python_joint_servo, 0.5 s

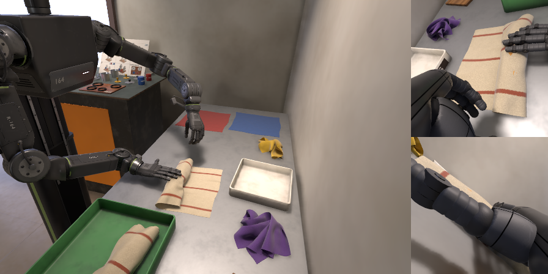R joints 9 13 -68 81 -65 -61 100, 438 0 792, 59 0 -81, 81 1 59, 81, tips 102 1 27, 22 121 81, 4 129 86, -15 122 82, -32 103 71. L joints 49 49 -69 97 73 -56 1, 478 163 912, -26 0 -97, -69 70 19, 33, tips 13 -16 104, 18 -62 105, 3 -62 105, -11 -62 102, -23 -64 91. Torso joints 830. Base. Camera 755 -643 1383, -22 85 -48, 97 26 3
right.servo_j([0.165, 0.229, -1.194, 1.419, -1.139, -1.064, 1.744])
right.gripper.move(0.081)
right.move_thumb(0.102, 0.001, 0.027)
right.move_index(0.022, 0.121, 0.081)
right.move_middle(0.004, 0.129, 0.086)
right.move_ring(-0.015, 0.122, 0.082)
right.move_little(-0.032, 0.103, 0.071)
left.servo_j([0.855, 0.855, -1.205, 1.700, 1.274, -0.978, 0.011])
left.gripper.move(0.033)
left.move_thumb(0.013, -0.016, 0.104)
left.move_index(0.018, -0.062, 0.105)
left.move_middle(0.003, -0.062, 0.105)
left.move_ring(-0.011, -0.062, 0.102)
left.move_little(-0.023, -0.064, 0.091)
torso.move(0.830)
base.move(0.000, 0.000, 0.000)

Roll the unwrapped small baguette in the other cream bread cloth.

right.servo_j([0.201, 0.212, -1.167, 1.386, -1.082, -1.024, 1.713])
right.move_thumb(0.102, 0.000, 0.026)
right.move_index(0.022, 0.117, 0.086)
right.move_middle(0.004, 0.128, 0.087)
right.move_ring(-0.015, 0.120, 0.084)
right.move_little(-0.033, 0.104, 0.070)
left.servo_j([0.856, 0.854, -1.204, 1.697, 1.276, -0.978, 0.009])
left.move_thumb(0.013, -0.017, 0.104)
left.move_ring(-0.010, -0.062, 0.102)
